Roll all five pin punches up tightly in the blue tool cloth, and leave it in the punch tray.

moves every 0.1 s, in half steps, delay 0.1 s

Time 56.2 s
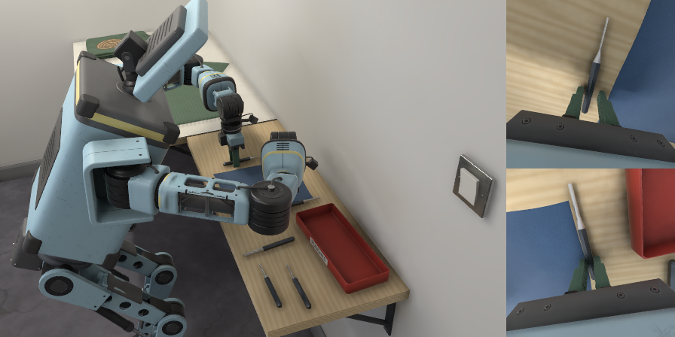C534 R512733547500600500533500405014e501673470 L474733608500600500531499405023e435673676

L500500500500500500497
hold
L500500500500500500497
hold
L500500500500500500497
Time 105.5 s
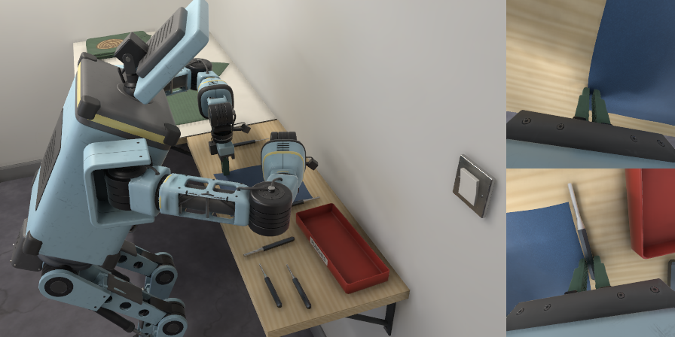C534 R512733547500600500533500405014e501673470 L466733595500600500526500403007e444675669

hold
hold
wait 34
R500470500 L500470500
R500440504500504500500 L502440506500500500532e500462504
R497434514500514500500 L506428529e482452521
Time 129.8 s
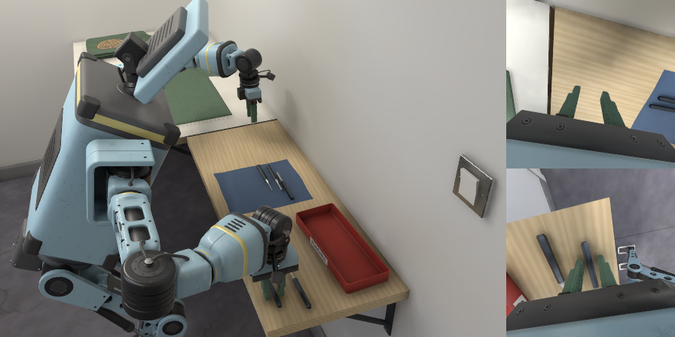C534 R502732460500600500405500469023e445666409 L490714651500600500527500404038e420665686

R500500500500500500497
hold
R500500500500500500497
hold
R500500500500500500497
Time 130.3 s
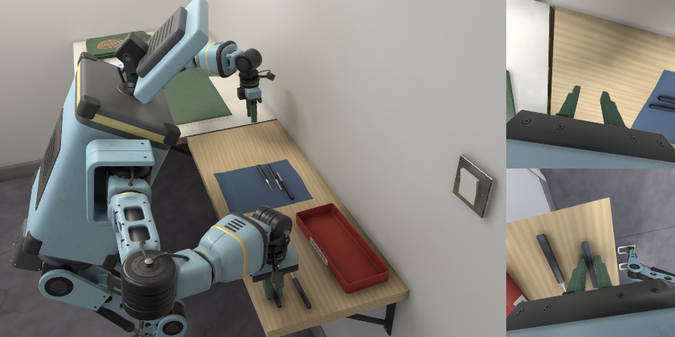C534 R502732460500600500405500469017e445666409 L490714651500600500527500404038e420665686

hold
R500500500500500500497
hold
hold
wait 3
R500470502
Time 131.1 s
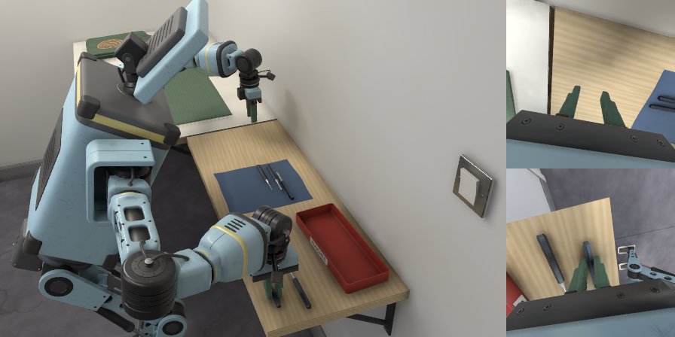C534 R502732460500600500405500469013e445666409 L490714651500600500527500404038e420665686

R500438506
R502428530
R504434558
R508458583
R509486597e586504537
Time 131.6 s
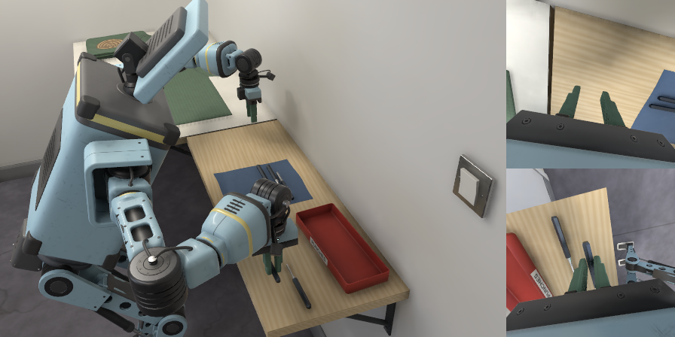C534 R502717469500600500405500469013e449665411 L490713651500600500527500404038e420665686

R508500605500502500500e591502549
R508500607e592498559
R506500605502502500500
R508500605
R508500605
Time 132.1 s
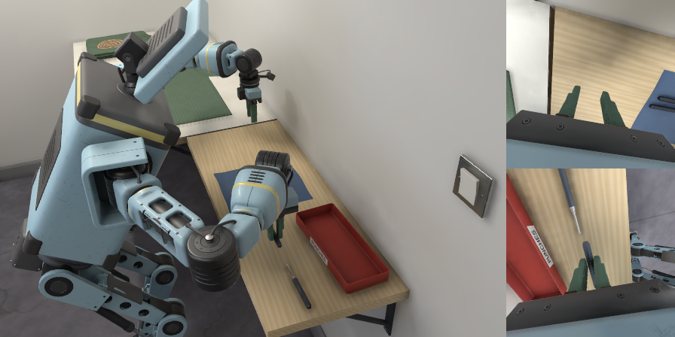C534 R504716498500600499405500470013e473666424 L490714651500600500527500404038e420665686

R508500605
R508500605500502500500e566496585
R508500605e559494591
R508500605e551498592
R506500605502502500500e543500593
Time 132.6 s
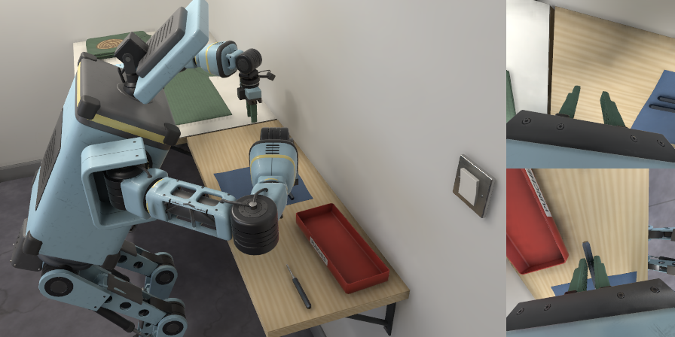C534 R506717527499600499404499471013e493666448 L490714651500600500527500404038e420665686

R506500605e537500599
R508502603e529502600 Le498494502
R508514601e521506596
R507526593
R503534568
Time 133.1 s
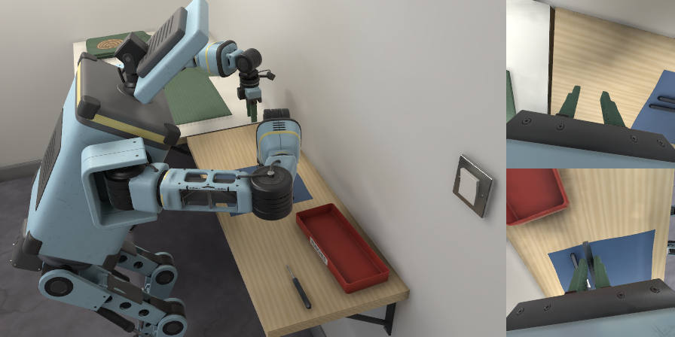C534 R508719555499600499404499472013e502666476 L490713651500600500527500404038e420664686

R503532544
R502520522
hold
hold
hold
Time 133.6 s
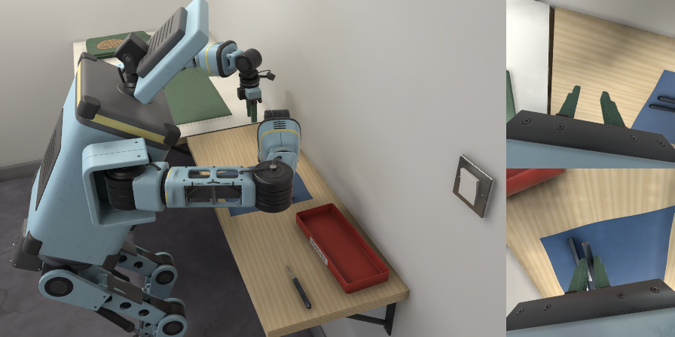C534 R509724564499600500404499472013e503670487 L490714651500600500527500404038e420664686

hold
R500512498500502500500
R498526498
R498528498
R500522500
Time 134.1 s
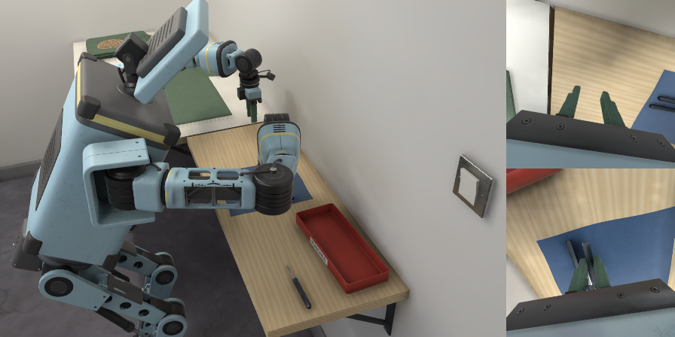C534 R508728563499600500404499473013e503672486 L490714651500600500527500404038e420664686

R500520500
R500518500
hold
R500502500500500500504
hold
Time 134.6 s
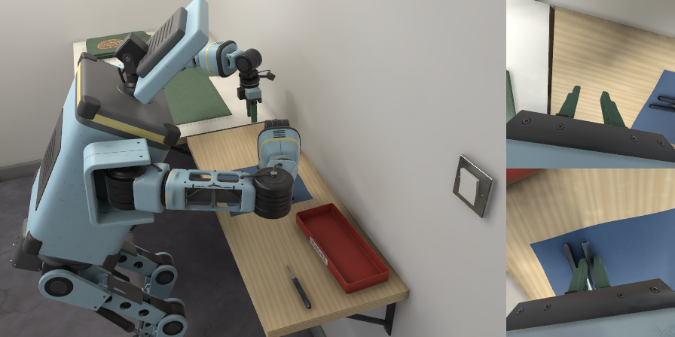C534 R509732563499600500404499473014e503674486 L490714651500600500527500404038e420664686

hold
hold
R500470500e502478498
R500438494500500500515
R502428468
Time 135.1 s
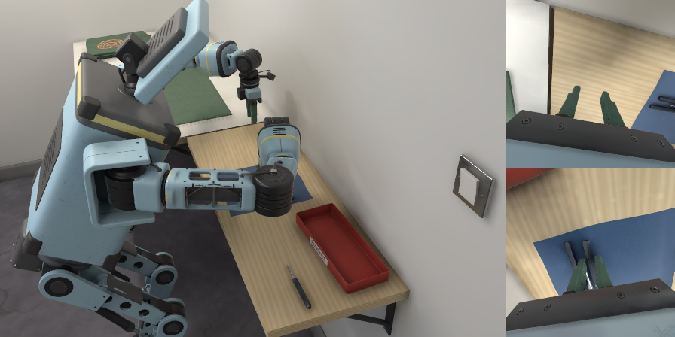C534 R509728563500600500404499473024e503673486 L490714651500600500527500404038e420664686

R504436440
R508462414500498500500
R509486400e483490406
R508500396e475496402
R510500396e469498405
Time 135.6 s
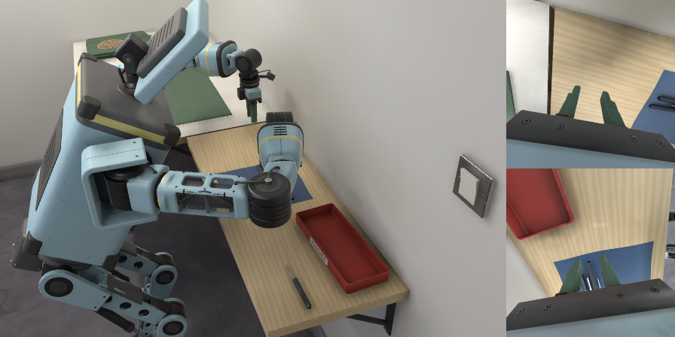C534 R510717543500600500404500472032e501666469 L490714651500600500527500404038e420665686

R510500394
R510500394
R510500394
R510500396498498500500
R510500396
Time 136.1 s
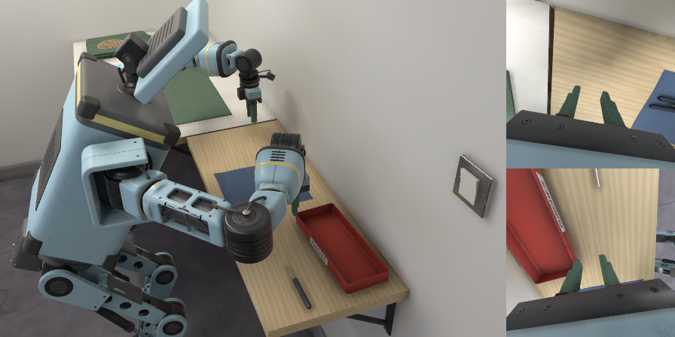C534 R513717514500600500404500472032e490667443 L490714651500600500527500404038e420664686

R510500396e439494429
R510500396e437492435
R510500396
R508500394
R508502394500498500500
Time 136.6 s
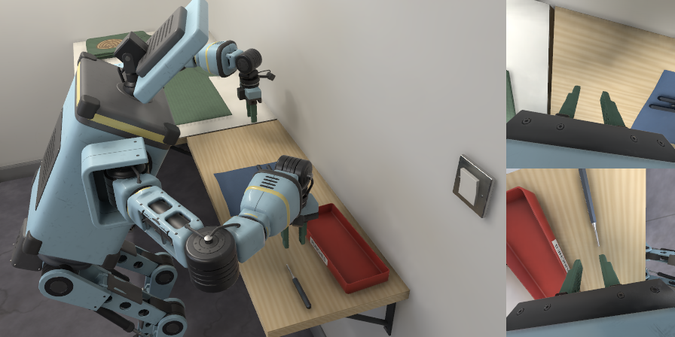C534 R516717485500600500404500471032e473666424 L490714651500600500527500404038e420664686

R509510400
R509516410
R507518432
R503518458
R501512482
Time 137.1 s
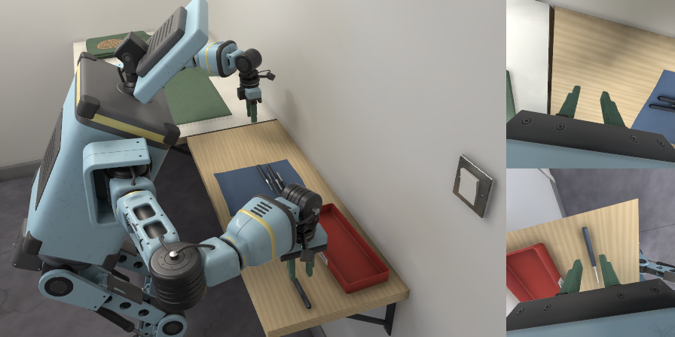C534 R518720462500600500405500470032e458666414 L490714651500600500527500404038e420664686

R500504496
hold
hold
R503518492
R505536486
R505540488
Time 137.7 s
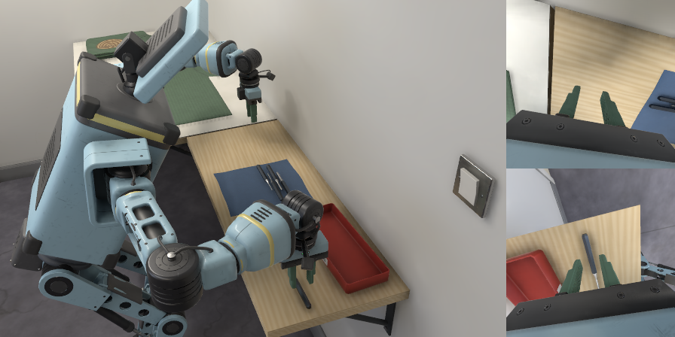C534 R518724460500600500405500470032e456666414 L490714651500600500527500404038e420664686

R502534494
R500528498
R500526500
hold
R500504500
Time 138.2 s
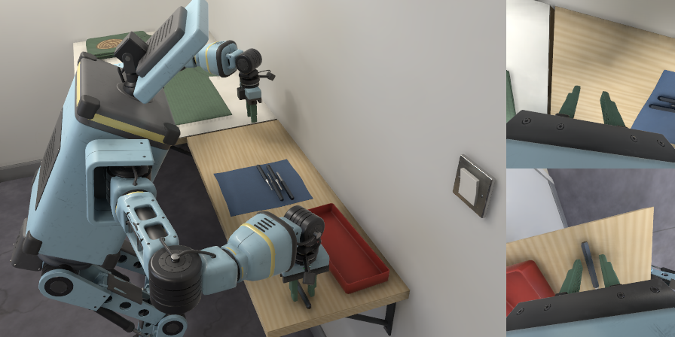C534 R519732459500600500405500470032e456668414 L490714651500600500527500404038e420664686

hold
R500500500500500500497
hold
hold
R500500500500500500497
hold
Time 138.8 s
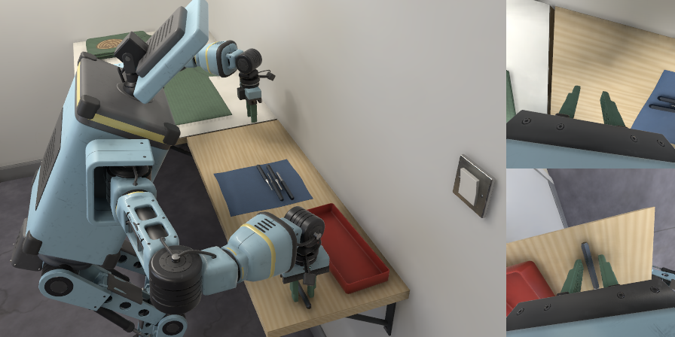C534 R519732459500600500405500470026e456668414 L490714651500600500527500404038e420664686

R500500500500500500497
hold
R500500500500500500497
hold
R500500500500500500497
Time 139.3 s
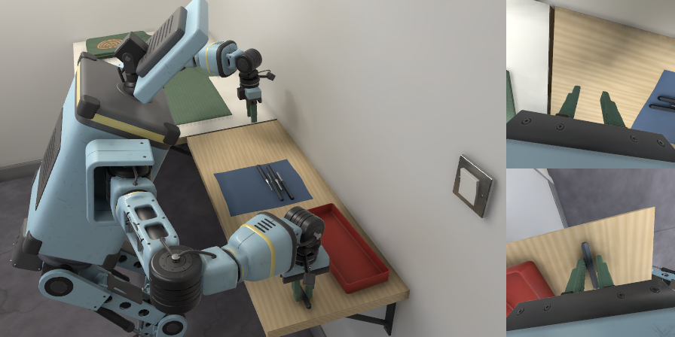C534 R519732459500600500405500470020e456668414 L490714651500600500527500404038e420664686

hold
R500500500500500500497
hold
R500500500500500500497
hold
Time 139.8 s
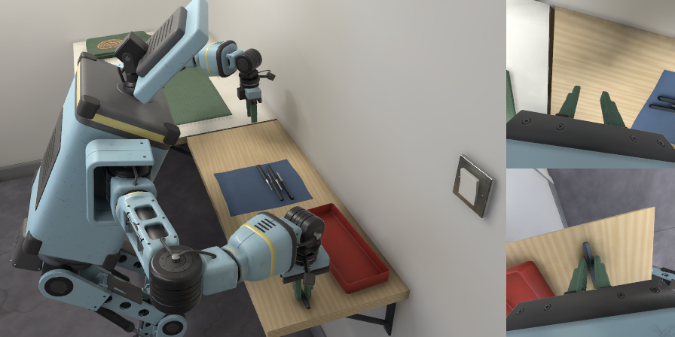C534 R519732459500600500405500470014e456668414 L490714651500600500527500404038e420664686

hold
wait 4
R500470502
R497438508
R494426530
R492434558
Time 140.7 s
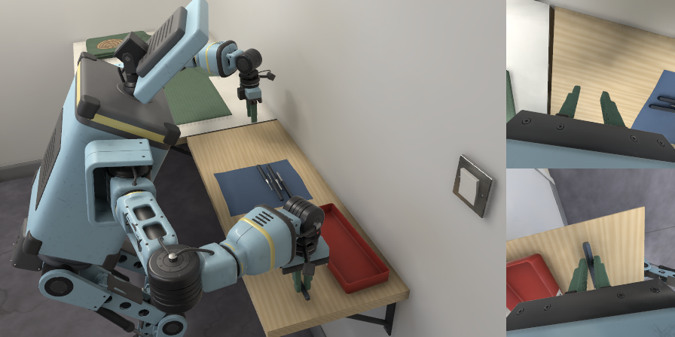C534 R519724460500600500404500470014e456667413 L490714651500600500527500404038e420664686

R488460583e546492524
R485486597
R482496603
R482500605
R482502605500502500500
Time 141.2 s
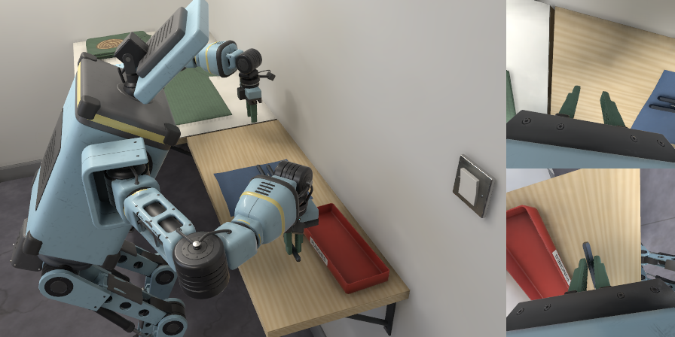C534 R514716484500600499405500470014e468666420 L490714651500600500527500404038e420664686

R484502605e566498559
R484500605e563496563
R482498605e561498569
R482500605e559502575
R482500605502502500500e554500580
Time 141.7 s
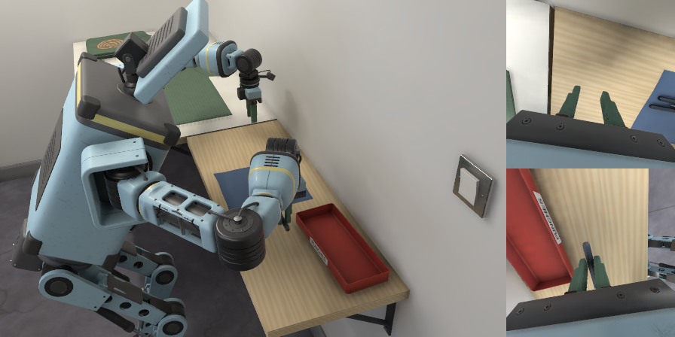C534 R510717513500600499404500471014e486666437 L490714651500600500527500404038e420664686

R482500603
R482498603
R482500603
R482504605
R484514601e525502598
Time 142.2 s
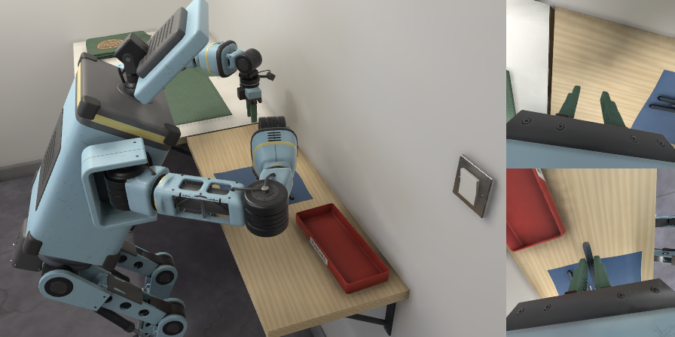C534 R505717542500600499404500472014e499666462 L490714651500600500527500404038e420664686

R485526593e515506587
R489532569e509514569
R493532546e503518540
R497520520e501512518
R500504506502502500500 L500498500
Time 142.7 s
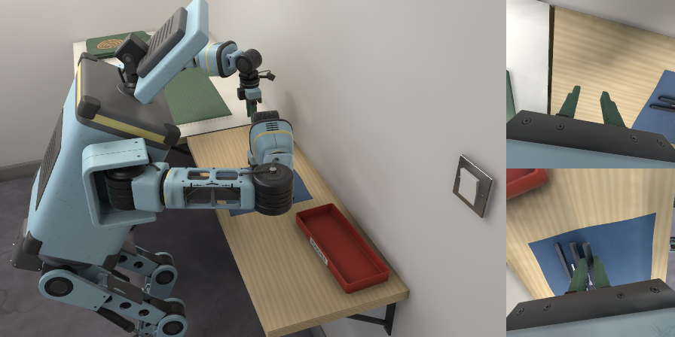C534 R501724561500600499404500472014e503670483 L490713651500600500527500404038e420665686

hold
R500498498500500500500
R500502498
R500514500
R500526502
R500526504
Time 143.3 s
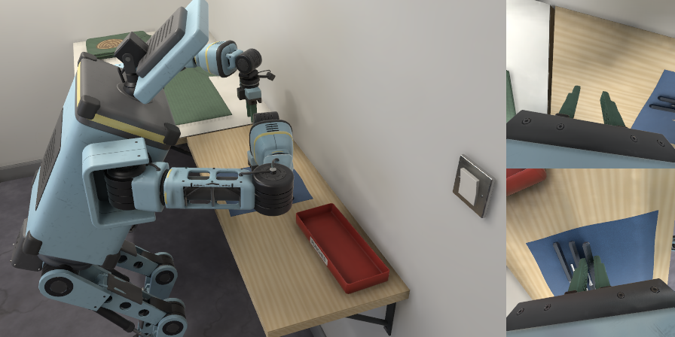C534 R501726561500600500404500473014e503671484 L490714651500600500527500404038e420664686

R500522502
R500518500
R500516500
R500510500
R500504500500500500504
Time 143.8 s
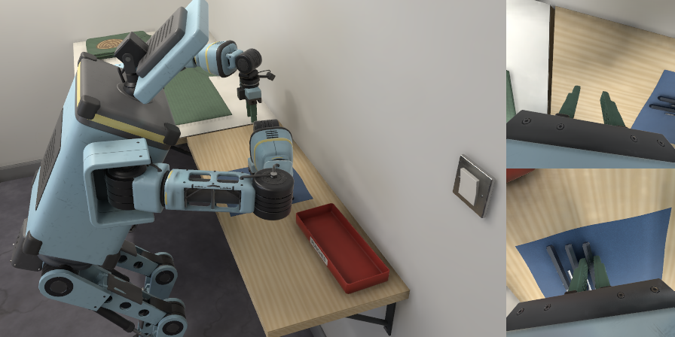C534 R501732562500600500404500473014e503674485 L490714651500600500527500404038e420664686

hold
hold
hold
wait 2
R500468500500500500521
R502438500500496500500
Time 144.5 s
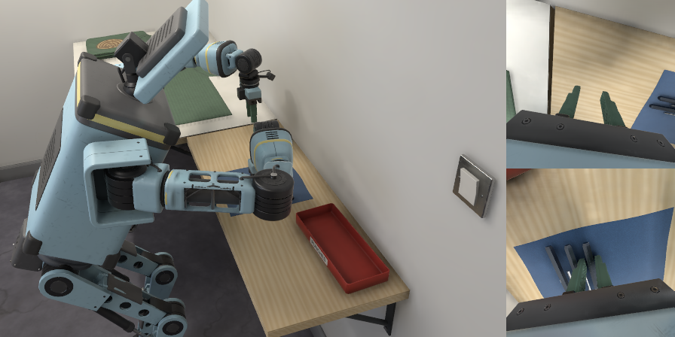C534 R501732562500600500404500473018e503674485 L490714651500600500527500404038e420664686

R508434501500484500500e502460498
R516448501500472500500
R522464502500464500500
R522482502500462500500
R520492501500462500500
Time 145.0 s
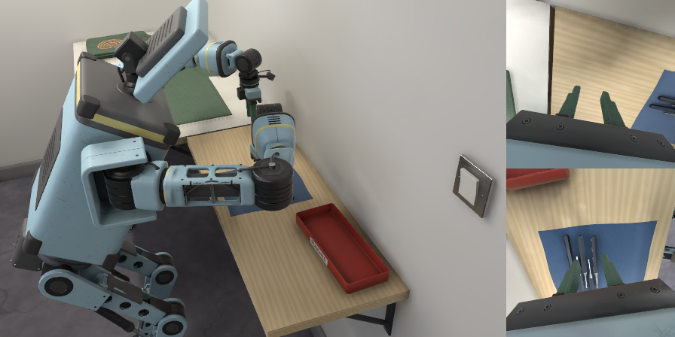C534 R504718562500600500411500455039e503666485 L490714651500600500527500404038e420664686

R520496501500462500500
R522498502500464500500
R522500502500464500500
R520502501500462500500
R520502501500462500500
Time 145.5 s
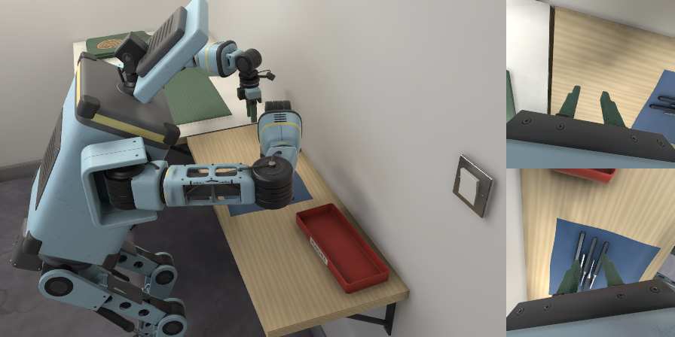C534 R510717562500600500432500427039e503666485 L490714651500600500527500404038e420664686

R522500502500462500500
R522498502500464500500e500492502
R522500500500464500500
R520500500500462500500 L502500496
R520502500498462500500 L518504473
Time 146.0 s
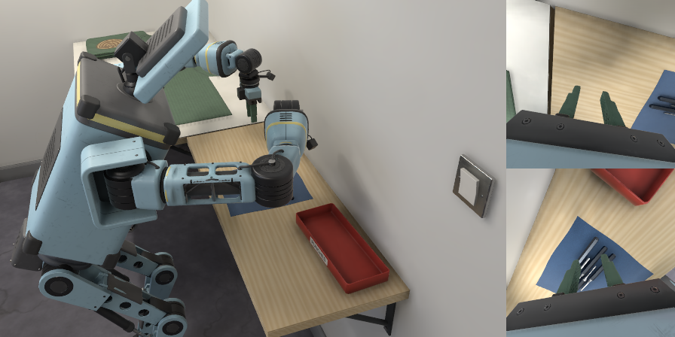C534 R516717563500600500462500407039e503666486 L490714651500600500527500404038e420664686

R522500502500464500500 L536506449
R524502502500464500500 L551506430
R524502502500462500500 L560506420500498500500
R524504502500462500500 L561508414
R528506502500462500500 L561508414500500500500e573498439
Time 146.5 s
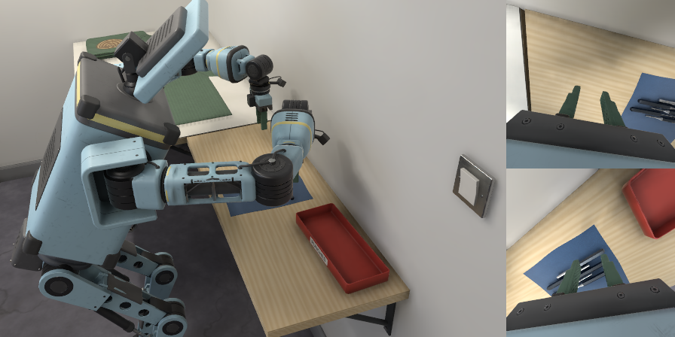C534 R522717563499600499497499400039e503666488 L500715637500600500528500404038e434665678

R538514501500464500500 L561510414e571496433
R544522501500468500500 L560512416
R540526501500480500500e499504514 L556522422
R532522502500492498500 L549528430
R518512501 L536530451
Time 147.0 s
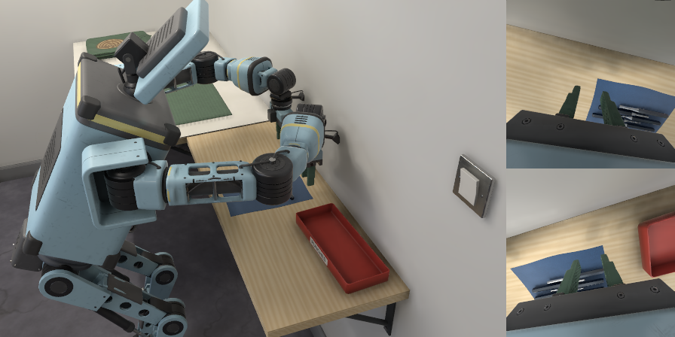C534 R532722564499600499526500404039e503668492 L516719614500600500528500404038e453666659

R504504500 L522524472
L509512489
hold
hold
R492518497 L497518492
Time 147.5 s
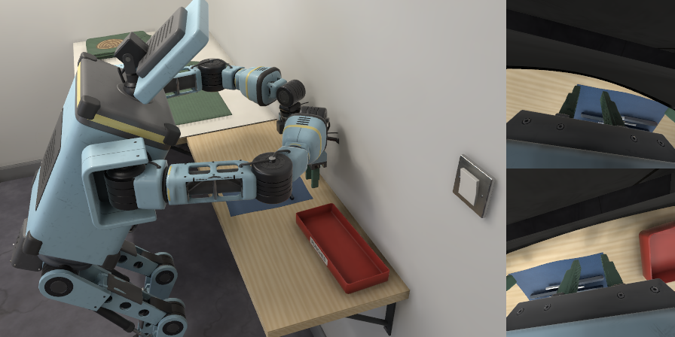C534 R534723564500600499527500404039e503668493 L522723606500600500528500404038e458669651

R484536495500498500500 L495538486
R486542495 L495542488
R492536495 L498534494
R496526498 L498526498
R500518500 L500518500
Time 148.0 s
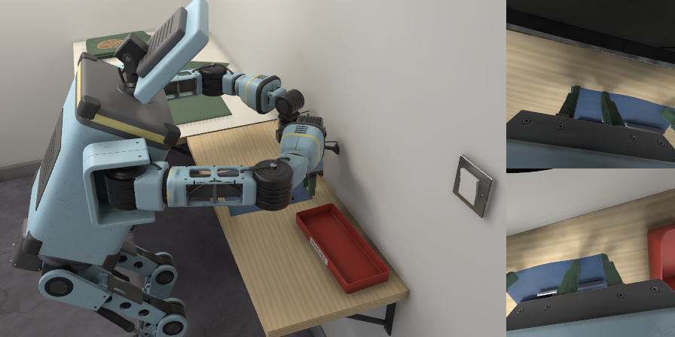C534 R532731563500600499528499404039e503673491 L521731604500600500528500404038e458673650

R500508502
hold
hold
R500504504500500500490 L500506496500500500490
R498506506500500500490 L502506494500500500490
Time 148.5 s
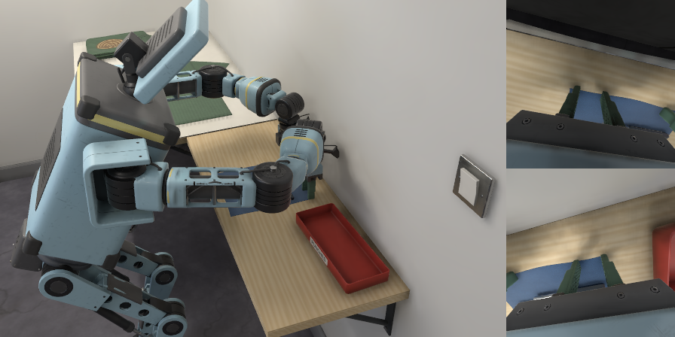C534 R531733563500600500528500404038e503674491 L521733604500600500528500404038e458674650

R497506508500500502490 L503506492500500502490
R500506506500500502490 L503506492500500502490
R497506508500500500490 L503506492500500500490e502494496
R497506508498500500491 L503506492500500500491
R497506510 L503506490
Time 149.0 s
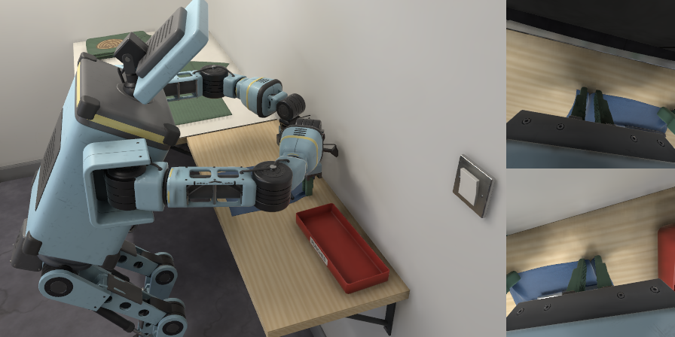C534 R531733565500600500528500404011e503674493 L521733601500600500528500404009e459674648

R497506508500500500495 L503506492498500500495
R497506510 L503506492
R497506508 L503506492500500500500
R500506506
L502506498
